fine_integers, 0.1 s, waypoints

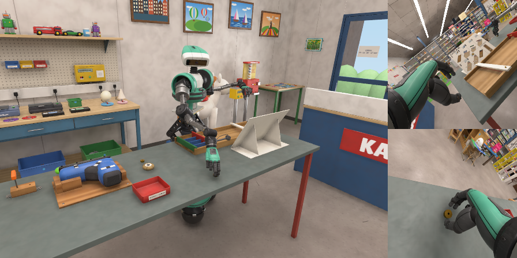R 469 -734 28, 2 0 -100, 48 -88 1, 38, tips 15 20 124, 24 74 125, 6 74 125, -10 40 66, -21 39 60. L 399 363 244, 32 -47 -82, -47 68 -57, 50, tips 15 -14 124, 24 -79 125, 6 -79 125, -10 -40 66, -21 -39 59. Base. Camera 821 -1883 697, -37 87 -33, 92 39 2
46925,-73398,2808,30427,7775,292,3831,1510,2042,12418,2352,7354,12520,617,7390,12492,-998,4004,6631,-2121,3884,5963,39853,36280,24407,-8453,27121,-8517,5001,1451,-1421,12441,2405,-7950,12521,648,-7894,12492,-995,-4020,6630,-2116,-3887,5920,0,0,0

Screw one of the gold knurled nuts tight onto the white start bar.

46947,-73369,1861,30439,7905,323,2816,1512,2616,12419,2352,6799,12519,616,6835,12492,-1007,4134,6519,-2135,3930,5922,39878,36290,24380,-8390,27093,-8486,4919,1460,-1508,12442,2410,-7963,12522,644,-7897,12488,-1004,-4031,6579,-2086,-3891,5920,28,38,2
